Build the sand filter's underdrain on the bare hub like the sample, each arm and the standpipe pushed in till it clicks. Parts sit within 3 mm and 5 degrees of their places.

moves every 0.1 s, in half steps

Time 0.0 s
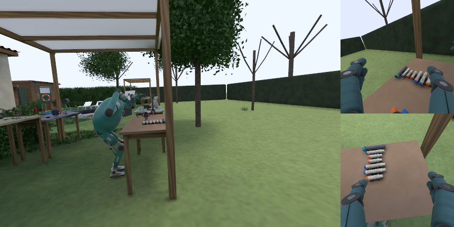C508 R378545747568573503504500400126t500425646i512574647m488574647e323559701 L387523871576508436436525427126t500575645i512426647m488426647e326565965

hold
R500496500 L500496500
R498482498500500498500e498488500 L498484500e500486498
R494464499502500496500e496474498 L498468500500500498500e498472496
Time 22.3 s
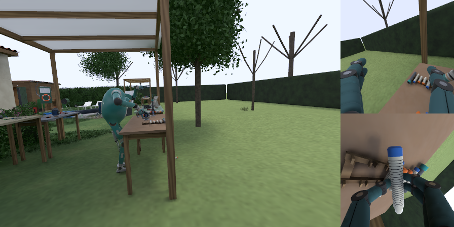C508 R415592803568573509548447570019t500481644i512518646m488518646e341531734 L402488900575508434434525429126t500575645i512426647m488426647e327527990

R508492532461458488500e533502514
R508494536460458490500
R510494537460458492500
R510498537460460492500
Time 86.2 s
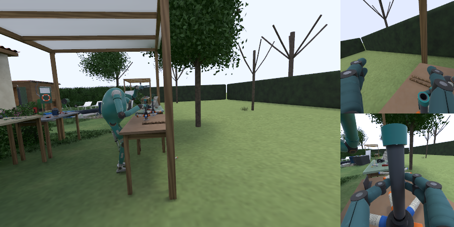C508 R397555878518500598598500482024t500479644i512521647m488521647e337577769 L402488900575508434434525429126t500575645i512426647m488426647e327527990

R500520500
R500524500
R498526500
R498524500498500500500
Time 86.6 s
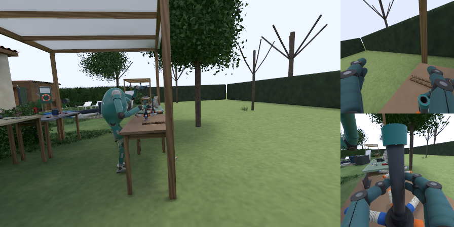C508 R397559878518499598598500482024t500479644i512521647m488521647e334578770 L402488900575508434434525429126t500575645i512426647m488426647e327527990

R500522498
R500522498496500502500
R500528498
R500532498t500535481i500470487m500470487
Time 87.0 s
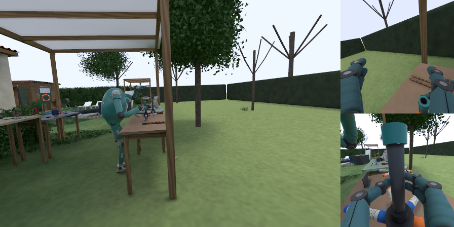C508 R397561878518499598598499482024t500479644i512521647m488521647e334578771 L401488900575507434434525429126t500575645i512426647m488426647e327527990

R500534498494500504500
R500534496
R500534496
hold
hold
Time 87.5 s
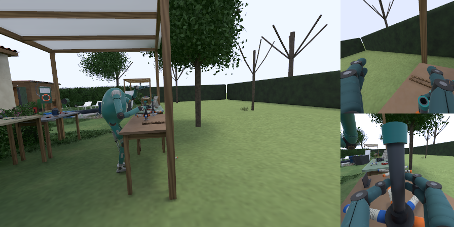C508 R397561878518499598598499482024t500480644i512521647m488521647e333579771 L401489900575508434434525429126t500575645i512426647m488426647e327528990

hold
R500520496496500504500
R500506498496500502500
R500498498498500502500
R500492498500500500500
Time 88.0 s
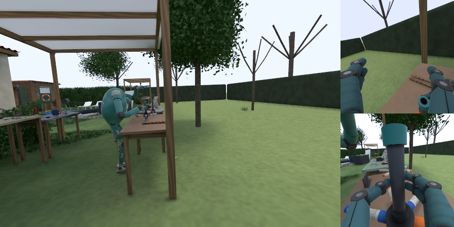C508 R397561878518500598598500482024t500479644i512521647m488521647e334578770 L402489900575508434434525429126t500575645i512426647m488426647e327528990

R500492498
hold
hold
hold
Rt500527487i500477491m500477491
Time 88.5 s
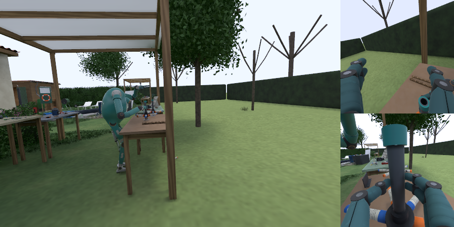C508 R397561878518500598598500482024t500479644i512521647m488521647e334578770 L402488900575507434435525429126t500575645i512426647m488426647e327527990

R498494496t500510497i500492498m500492498
Rt500499500i500501500m500501500
R498494494t500498500i500502500m500502500
R498496492t500497500i500503500m500503500
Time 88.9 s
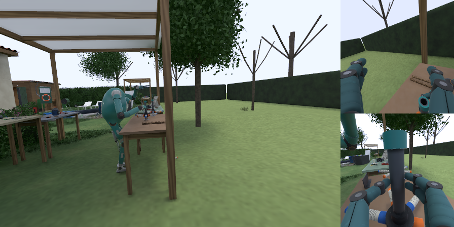C508 R397559877518499598598499482029t500477645i512523647m488523647e334578770 L401488900575507434435525429126t500575645i512426647m488426647e327527990

R499504490t500497500i500504500m500504500
R495506478t500492500i500508499m500508499
R494504466496500500500m500506499
R500506462488500497500
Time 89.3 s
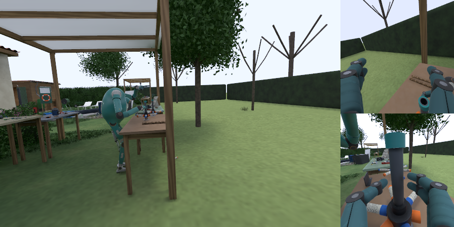C508 R396560872519502598598499481043t500470645i512530647m488530647e331577767 L402488900575508434434525429126t500575645i512426647m488426647e327527990

R510510464476500495500t500497501i500502500
R520516467464502492500
R528518465456504492500
R540524460450510491500
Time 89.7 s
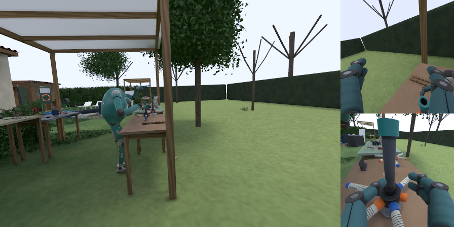C508 R401564865522527594597488481046t500468646i512532647m488531646e338567756 L402488900575508434434525429126t500575645i512426647m488426647e327527990

R553526453447514489500
R565524449447520489500e551458487
R569518450449528489500
R561506449454538490500
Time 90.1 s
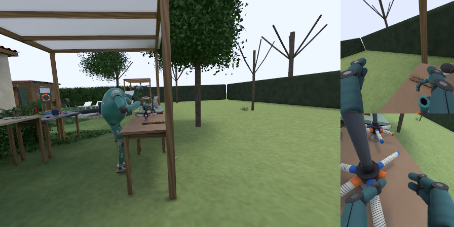C508 R415570854540557572592471472046t500468646i512532647m488531646e349558753 L402488900575508434434525429126t500575645i512426647m488426647e327527990

R547492448463542488500
R529484451471540486500
R514482455475538487500
R504484462483528489500
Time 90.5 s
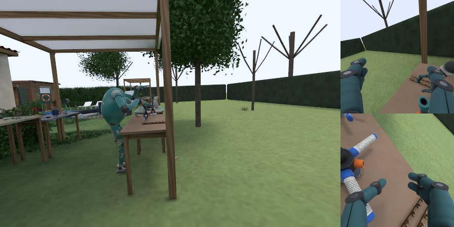C508 R421567843562565544578456455046t500468646i512532647m488531646e353557754 L402488900575508434434525429126t500575645i512426647m488426647e327527990

R502486468488520493500
R499494478
R500498492
R500502500500500500500
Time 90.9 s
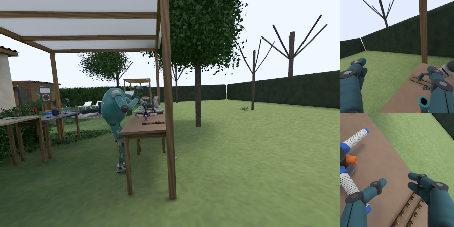C508 R421566839566565538574453452046t500468646i512532647m488531646e353556754 L402488900575508434434525429126t500575645i512426647m488426647e327527990

hold
hold
E498500
R500500500 E481498
E452495
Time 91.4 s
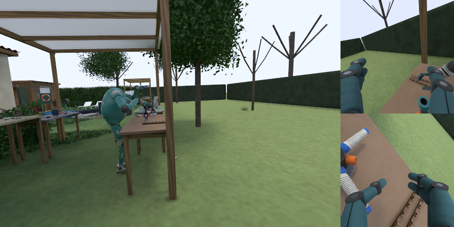C508 R421566839566565538574453452046t500468646i512532647m488531646e353557754 L402488900575508434434525429126t500575645i512426647m488426647e327527990

E420491
E398488
E395488
E414490
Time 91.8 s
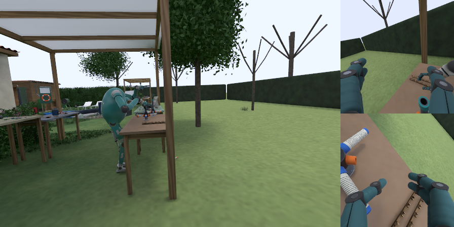C508 R421566839566565538574453452046t500468646i512532647m488531646e353557754 L402488900575508434434525429126t500575645i512426647m488426647e327527990

E446494
hold
hold
hold
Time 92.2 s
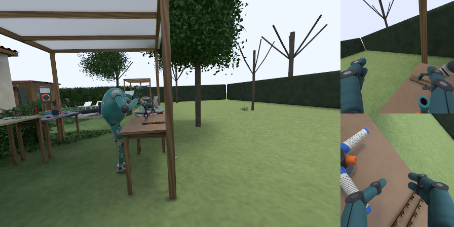C508 R421566839566565538574453452046t500468646i512532647m488531646e353557754 L402488900575508434434525429126t500575645i512426647m488426647e327527990

hold
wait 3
B498498497
B495494491
B491490484
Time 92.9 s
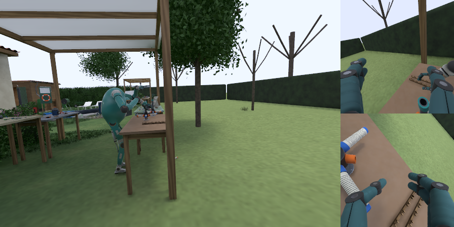C508 R420566837566565537574453451046t500468646i512532647m488531646e351557752 L402488898574507433434525429126t500575645i512426647m488426647e328527989

B488485479
B485482473
B482478468
B478475463
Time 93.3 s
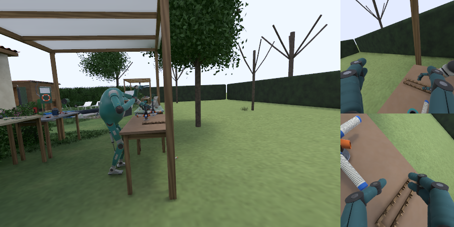C508 R414566818569565532570453446046t500468646i512532647m488531646e338557740 L400488881569508428428525435126t500575645i512426647m488426647e333527977

B475473459
B473471454
B472468451
B470466449
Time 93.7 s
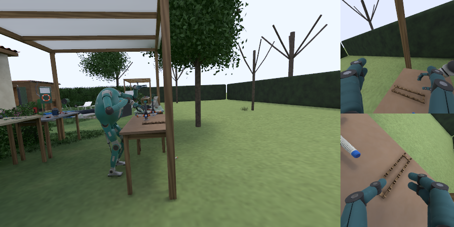C508 R398565788573565523562453437046t500468646i512532647m488531646e313557720 L393488851558507419420525445126t500575645i512426647m488426647e340527956

B468465446
B467464444
B467463443
B466463443
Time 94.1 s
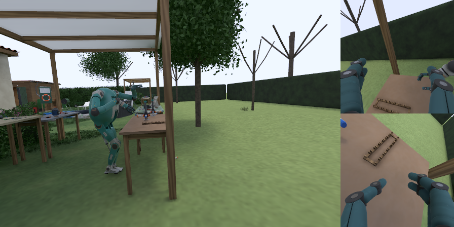C508 R374565753576565510550453428046t500468646i512532647m488531646e279557700 L379488817544508410412525459126t500575645i512426647m488426647e344527929

B467464444
B467464444
B468464445
B470466448
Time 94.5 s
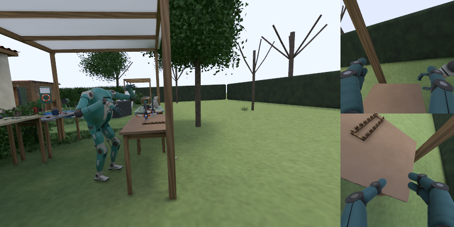C508 R345566723576565498538453420046t500468646i512532647m488531646e242557687 L360488785528508404407525474126t500575645i512426647m488426647e344527901

B472468451
B474471455
B476473459
B478476464
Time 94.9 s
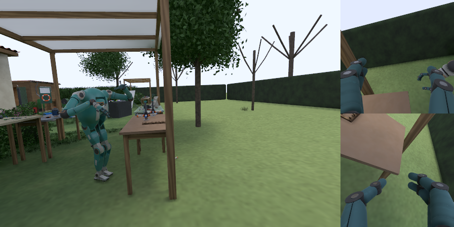C508 R317566702575565487526453416046t500468646i512532647m488531646e210557680 L340488761515508401404525487126t500575645i512426647m488426647e341527879

B482479469
B485482473
B488486479
B492490485
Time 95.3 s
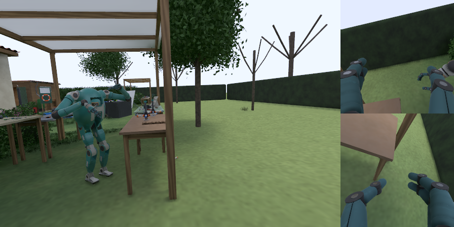C508 R298566691574565481519453414046t500468646i512532647m488531646e190557679 L327488748507508401403525495126t500575645i512426647m488426647e337527865

B495494491
hold
hold
hold
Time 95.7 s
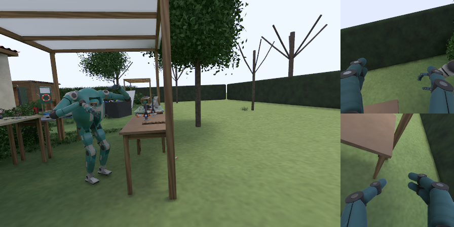C508 R295566690574565480518453414046t500468646i512532647m488531646e187557679 L325488746505508400403525497126t500575645i512426647m488426647e337527863

hold
hold
hold
E509500
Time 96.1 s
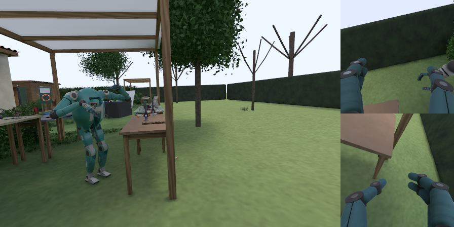C508 R295566690574565480518453414046t500468646i512532647m488531646e187557679 L325488746505508400403525497126t500575645i512426647m488426647e337527863

E531501
E562503
E594505
E622506
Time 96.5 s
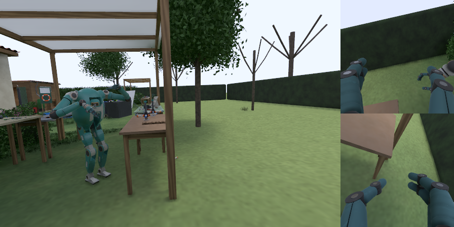C508 R295566690574565480518453414046t500468646i512532647m488531646e187557679 L325488746505508400403525497126t500575645i512426647m488426647e337527863

E643507
E655508
E657508
E650507
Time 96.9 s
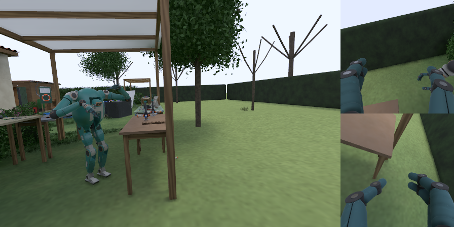C508 R295566690574565480518453414046t500468646i512532647m488531646e187557679 L325488746505508400403525497126t500575645i512426647m488426647e337527863

E632506
E605505
E571504
hold
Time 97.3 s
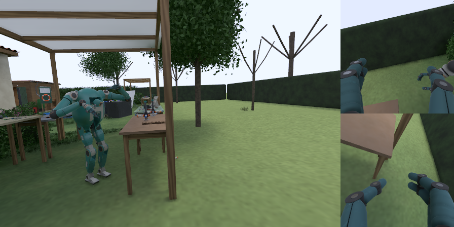C508 R295566690574565480518453414046t500468646i512532647m488531646e187557679 L325488746505508400403525497126t500575645i512426647m488426647e337527863

hold
hold
hold
hold
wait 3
